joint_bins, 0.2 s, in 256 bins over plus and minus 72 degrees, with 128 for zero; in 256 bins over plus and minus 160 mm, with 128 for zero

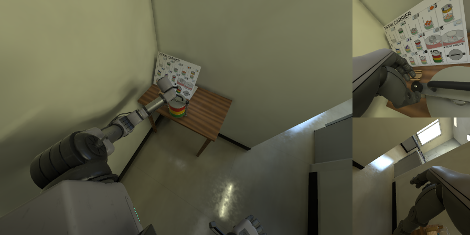R joints -29 12 132 159 53 -170, 362 -268 156, 25 -40 -88, 96 2 27, 96, tips 15 -12 123, 26 105 124, 5 106 125, -16 106 122, -40 102 103. L joints 11 36 89 1 -79 61, 493 587 212, 4 3 -100, -48 -88 -5, 33, tips 15 -23 124, 23 -71 125, 5 -71 125, -11 -40 66, -27 -37 60. Torso joints 587. Base. Head 55 60. Camera 198 54 883, 28 41 -87, 82 -57 0

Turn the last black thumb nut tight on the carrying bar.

128 128 128 128 128 128 255 128 128 128 128 128 128 128 128 128 128 128 128 128 128 128 129 126 125 125 129 129 88 128 128 128 128 128 128 128 128 128 128 128 128 128 128 128 128 128 128 128 128 128
